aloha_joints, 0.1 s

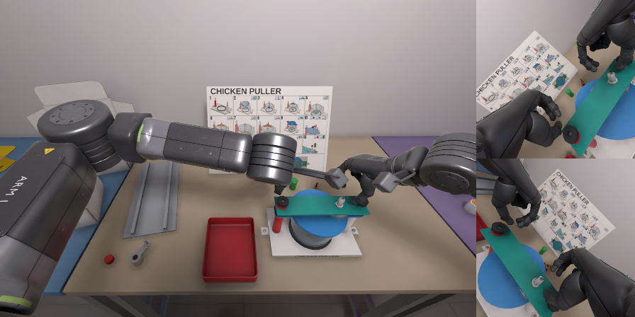R joints 95 72 -91 125 -109 57 -146, 430 -237 152, 5 2 -100, 91 42 5, 35, tips 17 20 125, 24 70 125, 6 70 125, -10 40 66, -21 39 60. L joints 96 13 -92 111 54 -83 86, 426 -69 152, 5 -1 -100, -96 26 -5, 7, tips 15 -40 120, 23 -62 123, 6 -62 122, -10 -40 63, -21 -40 57. Torso joints 327. Base. Camera 84 8 546, 75 6 -66, 8 -100 0
[1.675, 0.228, -1.609, 1.931, 0.943, -1.447, 1.496, 0.07, 0.015, -0.040, 0.120, 0.023, -0.062, 0.123, 0.006, -0.062, 0.122, -0.010, -0.040, 0.063, -0.021, -0.040, 0.057, 1.654, 1.257, -1.592, 2.182, -1.903, 0.992, -2.543, 0.36, 0.017, 0.020, 0.125, 0.024, 0.070, 0.125, 0.006, 0.070, 0.125, -0.010, 0.040, 0.066, -0.021, 0.039, 0.060, 0.327, 0.000, 0.000, 0.000]

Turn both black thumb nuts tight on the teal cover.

[1.683, 0.173, -1.614, 1.879, 0.948, -1.444, 1.502, 0.32, 0.015, -0.024, 0.124, 0.024, -0.070, 0.125, 0.006, -0.070, 0.125, -0.010, -0.040, 0.066, -0.021, -0.039, 0.060, 1.651, 1.261, -1.588, 2.127, -1.870, 0.972, -2.609, 0.30, 0.016, 0.025, 0.125, 0.024, 0.071, 0.125, 0.006, 0.070, 0.125, -0.010, 0.041, 0.065, -0.021, 0.039, 0.060, 0.325, 0.000, 0.000, 0.000]
